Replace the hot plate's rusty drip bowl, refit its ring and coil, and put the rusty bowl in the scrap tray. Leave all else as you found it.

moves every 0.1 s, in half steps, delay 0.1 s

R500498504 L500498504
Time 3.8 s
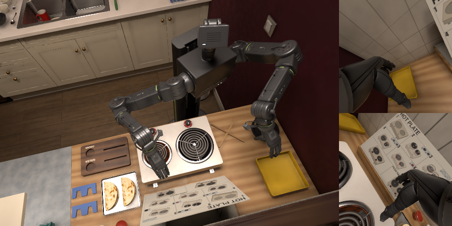C560 R476742319500600500555500416081t513490603i518589604m503590605r489590602l476588586e422727393 L591722331500600500445500584080t513510603i518411604m503410605r489410602l476412586e618668416

B497498496
B490494485
B480489471
B471483456
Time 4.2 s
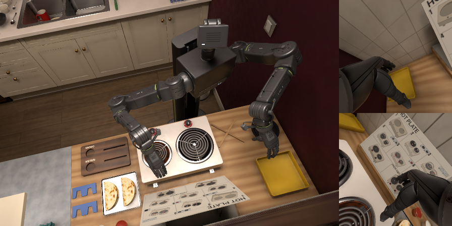C560 R471742321500600500552501415081t513490603i518589604m503590605r489590602l476588586e420727395 L586722330499600501447499585080t513510603i518411604m503410605r489410602l476412586e616668415

B462479443
B454475433
B449473427
B447472423
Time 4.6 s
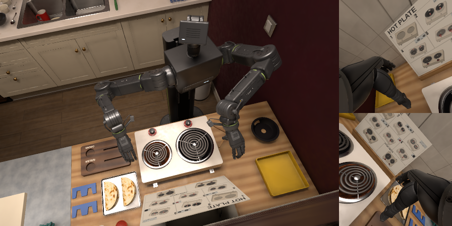C560 R432742342500600500538500407081t513490603i518589604m503590605r489590602l476588586e398727421 L547722333500600500462500593080t513510603i518411604m503410605r489410602l476412586e594668411

B447473422
B449474425
B454476432
B460478441
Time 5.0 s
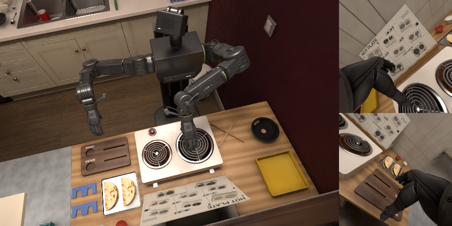C560 R390742379500600500517500401081t513490603i518589604m503590605r489590602l476588586e373727463 L500722345500600500483500599080t513510603i518411604m503410605r489410602l476412586e563668411

B468482453
B478487467
B489494482
L508502495
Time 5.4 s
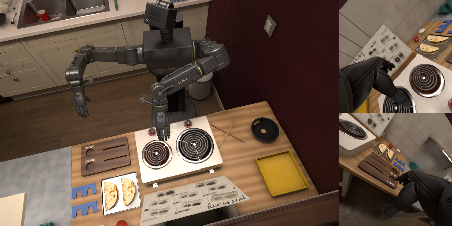C560 R371742402501600500505500400081t513490603i518589604m503590605r489590602l476588586e362727492 L476722356500600500494500600080t513510603i518411604m503410605r489410602l476412586e543669414

hold
hold
R498500502
hold
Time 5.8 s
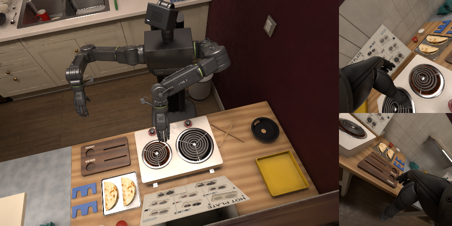C560 R371741403500600500504500400081t513490603i518589604m503590605r489590602l476588586e362727494 L476722355500600501495499600080t513510603i518411604m503410605r489410602l476412586e542669414

hold
hold
hold
hold
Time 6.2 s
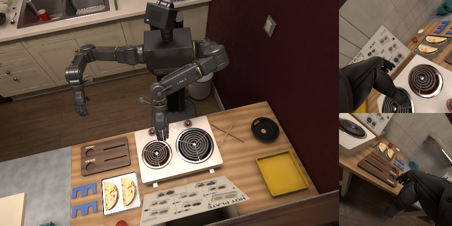C560 R370742403500600500504500400081t513490603i518589604m503590605r489590602l476588586e362727495 L475722356500600500496500600080t513510603i518411604m503410605r489410602l476412586e542668415

hold
hold
hold
Li499500500m500507500r500502500
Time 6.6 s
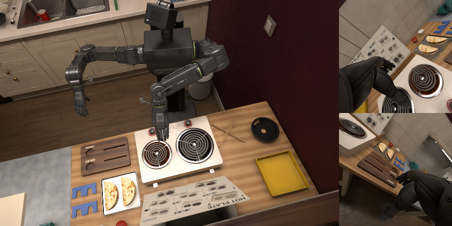C560 R370742403500600500504500400081t513490603i518589604m503590605r489590602l476588586e362727495 L475722356500600500495500600080t513510603i518411604m503410605r489410602l476412586e542668415

Li497500500m500525495r500521501l501508504
Li496500500m501545478r501546487l503534504
Li496500500m502544461r502550465l506553486
Lm501526464r502534454l505544465
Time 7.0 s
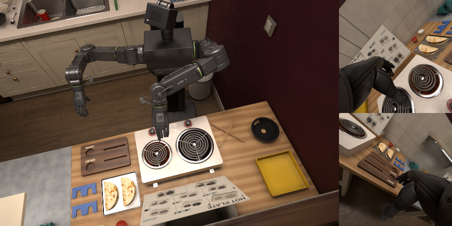C560 R370742403500600500504500400081t513490603i518589604m503590605r489590602l476588586e362727494 L475722356500600500495500600069t513510603i515411604m505447593r490444597l478434592e542668415

Lm501509479r501512467l503522463
Lm501502492l500503478
Lr500500496l500499491
hold
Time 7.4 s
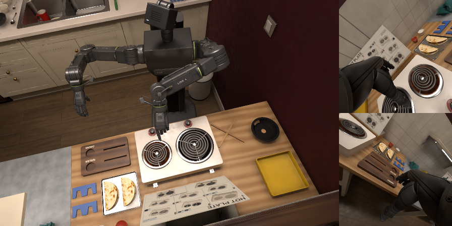C560 R370742403500600500504500400081t513490603i518589604m503590605r489590602l476588586e362727494 L475722356500600500495500600060t513511603i513412604m505463564r491467557l482468554e542668415

Ri499500500m500493500r500498500
Ri497500500m500474495r500479500l501492504
Ri496500500m501455478r501454487l503466504 Ll500500499
Ri496500500m502456461r502450465l506447486
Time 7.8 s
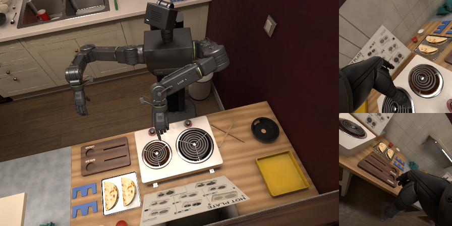C560 R370742403500600500504500400079t513490603i516589604m503572603r489577603l477583588e362727494 L475722356500600500496500600060t513511603i513412604m506464562r492466556l482467551e542668415

Rm501474463r502467454l505456465
Rm501491479r501489469l502478463
Rm500499493r501498486l500498478
Rm500500498r500500496l500500493
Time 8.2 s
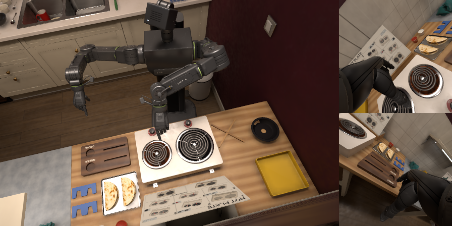C560 R370742403500600500504500400060t513489603i513588604m505537564r491534559l482532556e362727494 L475722356500600500496500600060t513511603i513412604m506464562r492466556l482467550e542668415

Rl501500496
R504500502l501500497
R504502500500500496500l501500498
R508506495499502492500l500500499e500510496
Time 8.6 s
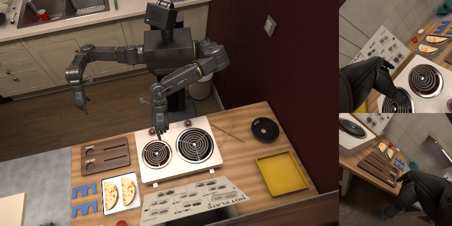C560 R370742403500600500504500400060t513489603i513588604m505537563r492534556l482532551e362727494 L475722356500600500496500600060t513511603i513412604m506464562r492466556l482467550e542668415

R509512491497502488500e501518492
R515516485497504486500e501528488
R518522480497504482500e502534482
R526524474496504478500e504540476
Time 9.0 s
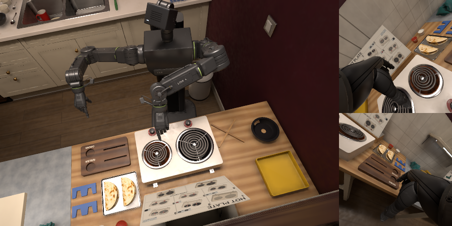C560 R372744401507600499503499400060t513489603i513588604m505537563r492534556l482532550e362729493 L475722356500600500496500600060t513511603i513412604m506464562r492466556l482467550e542669415

R532526469496502474500e506544471
R541528462496502470500e507546465
R548528456495500468500e507548459
R560528449495498466500e510552449
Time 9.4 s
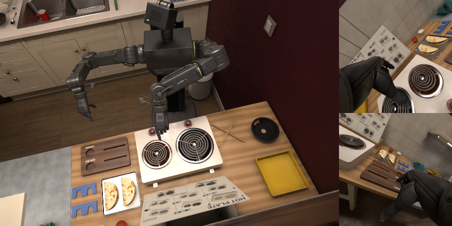C560 R378749395523597497501497400060t513489603i513588604m505537563r492534556l482532550e363737489 L475722356500600500495500600060t513511603i513412604m506464562r492466556l482467550e542668414

R569524442495496464500e511550441
R581520435497496464500e512548433
R591514432497494466500e516544424
R602508429497490468500e517538416
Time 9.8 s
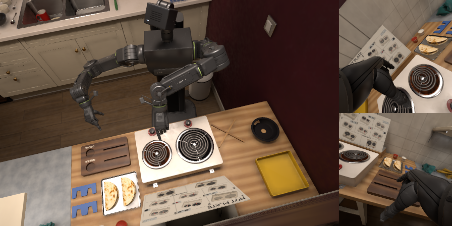C560 R391753384543590496502495400060t513489603i513588604m505537563r492534556l482532550e364745479 L475722356500600500495500600060t513511603i513412604m506464562r492466556l482467550e542668415

R612500428499486468500e520530408
R620494428499484470500e522522402
R625486431502484476500
R627480435500484480500e524500398
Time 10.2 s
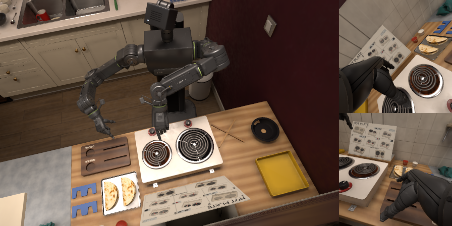C560 R410754372558581501509495401060t513489603i513588604m505537563r492534556l482532550e367750464 L475722356500600500495500600060t513511603i513412604m506464562r492466556l482467550e542668415

R628474441503484486500e524486398
R626470447501484490500e524474400
R619468454502484496500e524460402
R609468461502486502500e523450410
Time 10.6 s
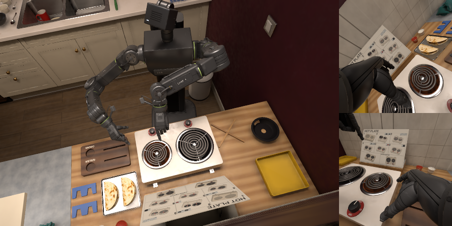C560 R429750362564577508518496402060t513489603i513588604m505537563r492534556l482532550e371748446 L475722356500600500495500600060t513511603i513412604m506464562r492466556l482467550e542668415

R597470466502488506500e521438416
R586472469501492510500e520430424
R570474472499496514500e519426434
R554476471499498516500e517422444
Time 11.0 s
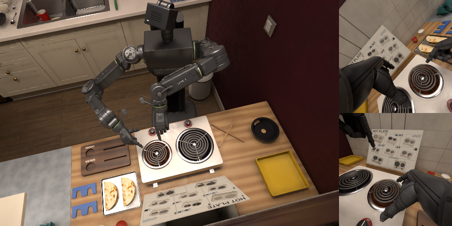C560 R448745355560579515526499404060t513489603i513588604m505537563r492534556l482532550e375738430 L475722356500600500495500600060t513511603i513412604m506464562r492466556l482467550e542668415

R538478473498502518500e514418455
R524478474498504520500e513416463
R510480475496508520500e512424473
R500478476496510518500e508426481
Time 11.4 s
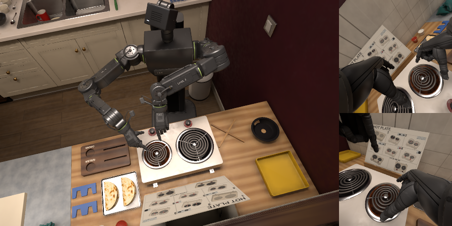C560 R454742350552584515526501404060t513489603i513588604m505537563r492534556l482532550e377724422 L475722356500600500495500600060t513511603i513412604m506464562r492466556l482467550e542668415

R492480477495510516500e509432487 Le500502498
R486480477495510516500e507440491
R482480479495510514500e508444495
R483482483495510512500e506452498
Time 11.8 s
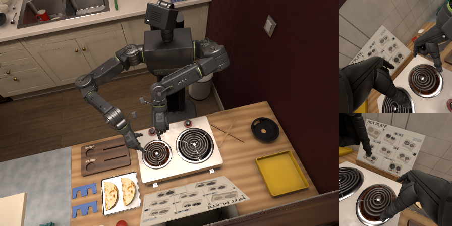C560 R453739346544589511521501402060t513489603i513588604m505537563r492534556l482532550e378712420 L475722356500600500496500600060t513511603i513412604m506464562r492466556l482467550e542668415

R483486487497510510500e504464500
R485486491497508508500e504472500
R490490495e504478500
R496494498498502504500e504492498
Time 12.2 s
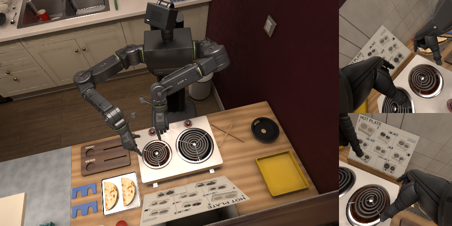C560 R449737342538592506515500401060t513489603i513588604m505537563r492534556l482532550e379705420 L475722356500600500496500600060t513511603i513412604m506464562r492466556l482467550e542668415

Re504494498
R502498502
hold
hold
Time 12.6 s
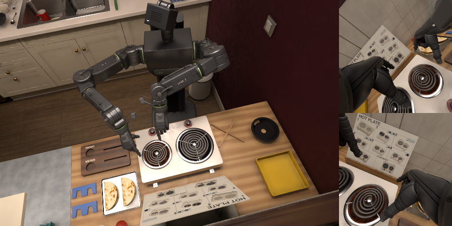C560 R448737342537593505514500401060t513489603i513588604m505537563r492534556l482532550e379703420 L475722356500600500496500600060t513511603i513412604m506464562r492466556l482467550e542668415

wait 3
R504498506
R504496506
hold
hold
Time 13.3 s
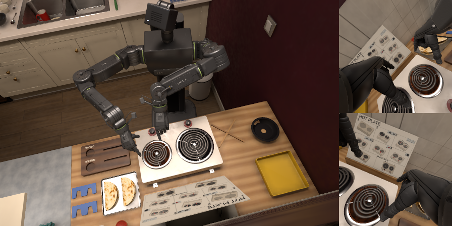C560 R448736342537593505514500401060t513489603i513588604m505537563r492534556l482532550e379703420 L475722356500600500496500600060t513511603i513412604m506464562r492466556l482467550e542669415

hold
R518538504 L510522497499492512500
R531578505 L517546491498484522500
R533602505 L525566486497478532500
R520600504 L527570484495476535500
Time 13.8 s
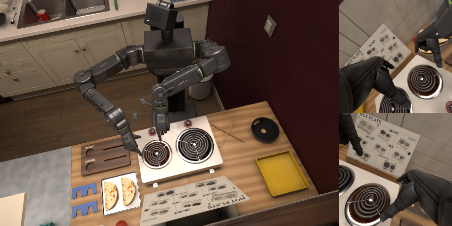C560 R450739343537593506514500401060t513489603i513588604m505537563r492534556l482532550e380705419 L476724355497600500493500600060t513511603i513412604m506464562r492466556l482467550e544670414

R508590505 L525572486493476535500e537530485
R502580506 L523572488493476533500e531530485
R500554504 L521576490492478529500
R500528504 L519584492494482525500
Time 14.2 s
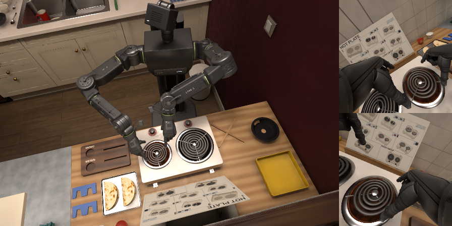C560 R453758343537593506514500401060t513489603i513588604m505537563r492534556l482532550e380711418 L479738351475597494477500597060t513511603i513412604m506464562r492466556l482467550e551675411

L514584495495488516500
R502500502 L510582497497494510500
L504576500e502558476
L502570502e502560478
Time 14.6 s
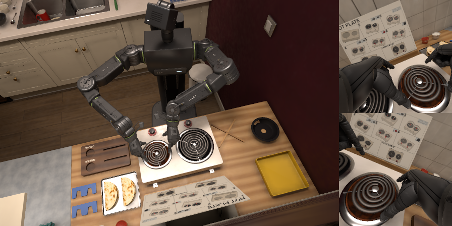C560 R453762343537593505514500401060t513489603i513588604m505537563r492534556l482532550e380713418 L481752350465593489469500595060t513511603i513412604m506464562r492466556l482467550e553683408

L502548504e503546484
hold
hold
hold
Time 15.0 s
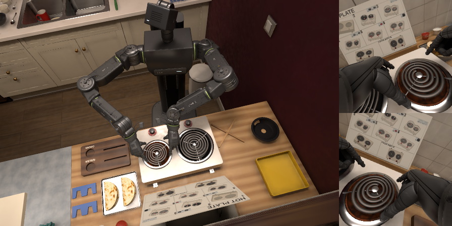C560 R453762343537593505514500401060t513489603i513588604m505537563r492534556l482532550e380713418 L481761350464593489469500595060t513511603i513412604m506464562r492466556l482467550e554691405

hold
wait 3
L504498504
hold
hold
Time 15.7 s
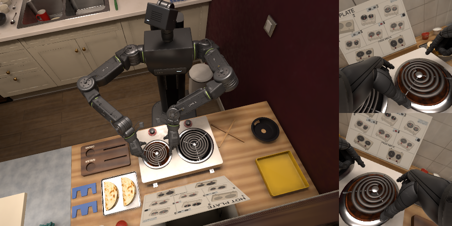C560 R453762343537593505514500401060t513489603i513588604m505537563r492534556l482532550e380713417 L482762350464593489469500595060t513511603i513412604m506464562r492466556l482467550e554691405

hold
hold
R498514498500502500500 L498514496
R494528495 L495528490
R494540495 L495540490e491544487
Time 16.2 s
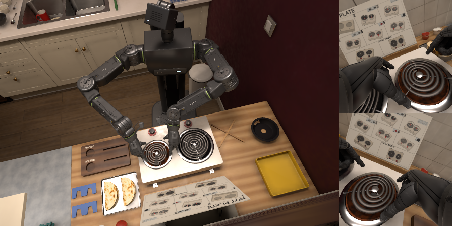C560 R453762343537593505514500401060t513489603i513588604m505537563r492534556l482532550e380713417 L482762350464593488469500595060t513511603i513412604m506464562r492466556l482467550e554691405

R498538496 L496540494e499550488
R504528502 L496530498
R510514503 L496516500
R510506505 L494506500
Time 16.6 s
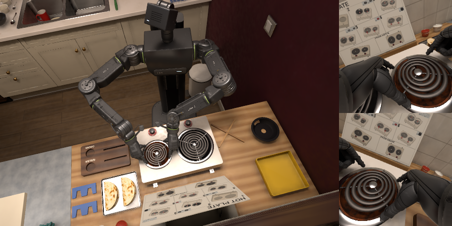C560 R452768342537593505513500401060t513489603i513588604m505537563r492534556l482532550e381716417 L481768348464593489469500595060t513511603i513412604m506464562r492466556l482467550e553698403

R512502505 L492500501e498520496
R512500505 L492500499e500524496
R512498503 L494500499e502526496
R508498503
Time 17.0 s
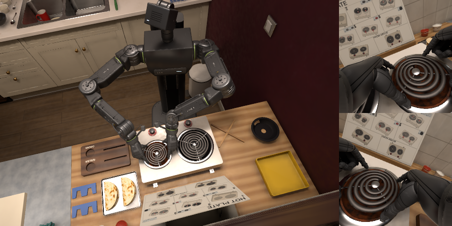C560 R453770342537593505513500401060t513489603i513588604m505537563r492534556l482532550e382716416 L479770348464593489469500595060t513511603i513412604m506464562r492466556l482467550e553701402

L498498502
L500498502
Ri501502499
hold
Rt501504501i500496501 Li500503501
R504498504t501513503i500487503m500500498r500500498l500501499 L500498502i500508501
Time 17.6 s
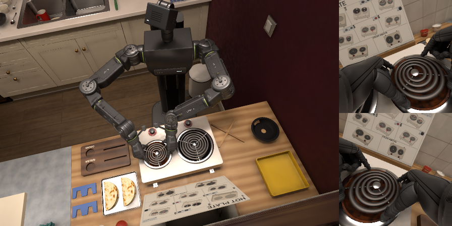C560 R454770342537593505513500401061t512489603i512588604m505537563r492534556l482532550e382716416 L478770347464593489469500595060t512511603i513412604m506464562r492466556l482467550e553703402

R506498503t501522504i501479504m500500497l501500498 Li500509501
Rt502524504i502477504r500500497l501500498 L498498502t501490503m500500499r500500499
Rt504526503i502475502m500500497l501500498 Lt501479504i501513502m500500497r500500497l501500498
Rt507523503r500500498l501500498 Lt502472505i502520503
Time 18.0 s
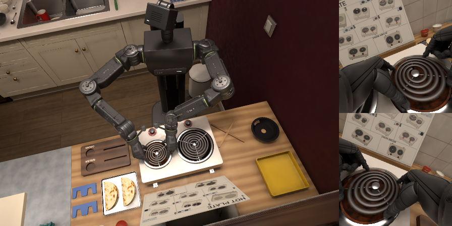C560 R454770341537593505513500401051t507496605i511582606m505537560r492534553l483533548e382716416 L478770347464593488469500595058t511511603i511417605m506464562r492466555l482467550e553702402

Rt508521502i503478501m500500497r500500498l500500498 L499500506t504474504m500500497
R511500509r500500498l500500498 L497502508t507476503i503524502m500500497r500500498l501500498
R511500513 L495502512t509479503r500500498
R509500515t509518502m500500498r500500498l500500498 L491500513t509480502i504520501m500500497r500500498l500500498
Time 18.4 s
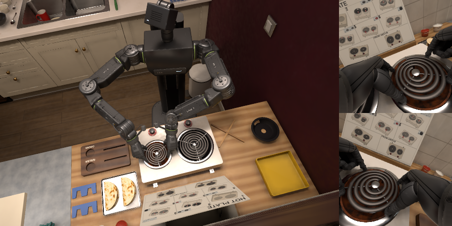C560 R453770342537593505513500401045t507500605i509579606m505537557r492534551l482533546e382716416 L479770347465593488468500595045t507501605i510423606m506464558r492467552l483467547e553702402

R509500517 L489500515i504518501r500500498l500500498
R508500521t505518501m500500498r500500498l500501498 L487500517
R510500523m500500498r500501498 L486500519t504483501m500500498r500500498l500500498
R510500523 L486498521
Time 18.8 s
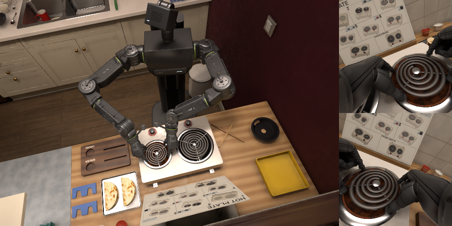C560 R453770344537593505512500401043t507504606i509581605m505537555r492534549l482533544e381716417 L479770349465593488468500595041t509498606i510424607m506464556r492467550l482467545e553702402

R510502521 L486498519
R508500523m500501499r500501499l500501500 L486498521500504502500i503515500m500499499r500499499l500499499
R509500531502496500500 L484498527502504502500
R507498538 L483496536
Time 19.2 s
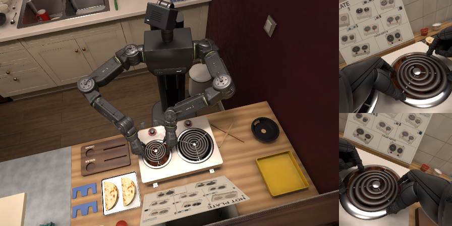C560 R452770347536593505512500401043t505504606i509581606m505538553r492535548l482534543e379716419 L478770352465593488468500595038t507496606i510427607m506463554r492466549l482466544e554702402

R505494542504496500500 L483494538502504502500
R505486540 L483486536502504502500m500499499r500499499l500499499e494490500
R507476534 L485478531e494482502
R510460523500496498500e493482507 L488460519500504502500
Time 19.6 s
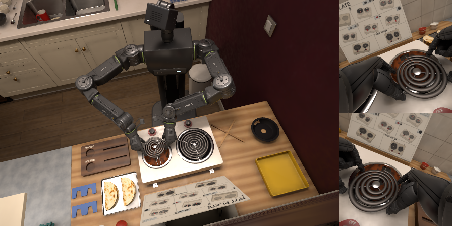C560 R451768352536593506512502401043t504504605i509581606m505538553r492535547l482535543e376716422 L477768358465593490468498595039t507496606i510427607m506462553r492465548l482465543e554701402

R517448515498496496500e500476500 L493448511496504502500e498482504
R541442509 L516444505r499499499e525470512
R569452506496496498500 L545452504496504502500
R601468506 L577468504
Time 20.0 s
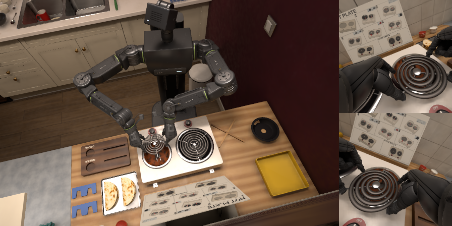C560 R452760354537593505512501401043t504504605i509581606m505538553r492535547l482535543e375712424 L478760360465593488468500595039t507496606i510427607m506462552r492465547l482465543e555697404

R621484508 L597484504e591490535
R631494511500496498500 L609496507e596496542
R634498513 L611498509
R634498513 L611500509500504500500
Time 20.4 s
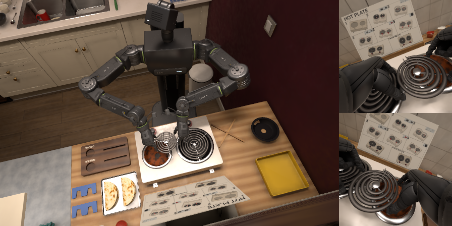C560 R470758354536593505512500401043t504504605i509581606m505538553r492535547l482535543e384711414 L496758360465593488468500595039t508496606i510427607m506462552r491464547l481465543e570693409

R634498513e599502438 L611498509
R634498513e604500443 L611500509
R632498513e608502449 L609500509
R623500512e601504459 L601502508
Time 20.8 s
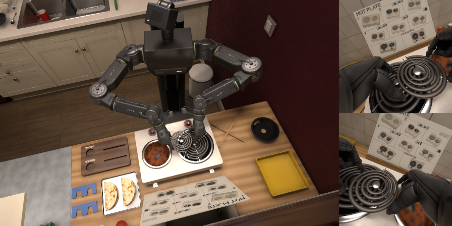C560 R491758355536593505512501401043t504504605i509580606m505538553r492535547l482535543e399711404 L517758361465593488468500595039t508496606i510427607m506462552r491464547l481465543e588695420

R609504511e594506468 L587506507e557514559
R577512510 L555514505
R545514508 L522516504
R521514508 L498514502
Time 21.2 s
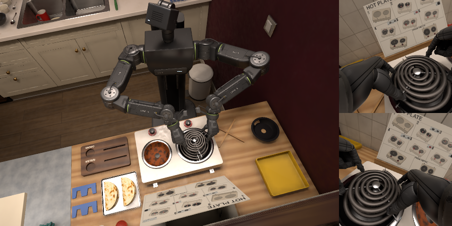C560 R507759356536593505512501401043t503504605i509580606m505538553r492535547l482535543e414711398 L533759362465593488468500595039t508496606i510427607m506462552r491464547l481465543e599697431

hold
hold
hold
hold
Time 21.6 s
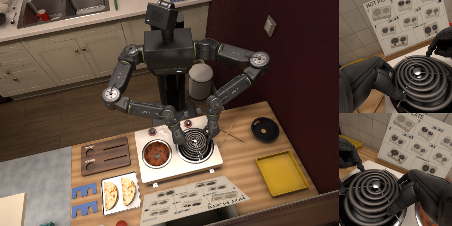C560 R507761356536593505512500401043t504504605i509580606m505538553r492535547l482535543e415713398 L533761362465593488468500595039t508496606i510427607m506462552r491464547l481465543e600698432

R511498507500496500500 L488502501500504504500
R510500505502496500500 L486504501
L486504501500504504500
hold
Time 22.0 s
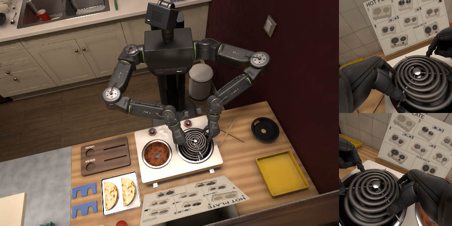C560 R507761356535593505512501401043t504504605i509580606m505538553r492535547l482535543e416713398 L533761362464593488467499595039t508496606i510427607m506462552r491464547l481465543e600698432

R509498507500496500500
hold
hold
Rt506512502i503483502r500501500 L488500503t504489501i503511501
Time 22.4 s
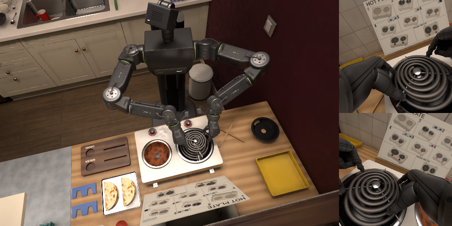C560 R507761356535594505512501401043t504504605i509580606m505538553r492535547l482535543e416712398 L533761362464592488467499595039t508496606i510427607m506462552r491464547l481465543e600699432

R506500505t502504501i501494501r500501500 L490500503t501496501i501504501
R504500506t500499500i500501500r500499500 L492500503500504502500t500501500i500499500
R502500504t500499500i500501500r500499500 L494500502t500501500i500499500
R498498502500496498500t501498500i500501500 L496500504500502500500t500502500i500499500
R494498499500494496500t501498500 L500498504498500498500t501502500i500499500
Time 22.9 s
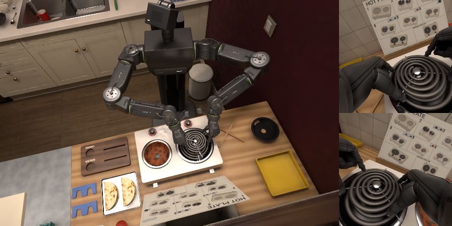C560 R507761356535594506512501401047t503502605i509584605m505538553r492535547l482535543e416712398 L533761362463592489468499595042t507498606i510424607m506462552r491464547l481465543e600699432

R490496495498492496500t501497500i500501500 L502496504498496498500t501503500
R487492493498492496500 L504490504498494498500
R485480493498494498500 L506478505t500501500
R486468497t504495499i502503499m500499504r500500503l500500501 L508468505t502504499i501496499m500501503r500501502l500500501
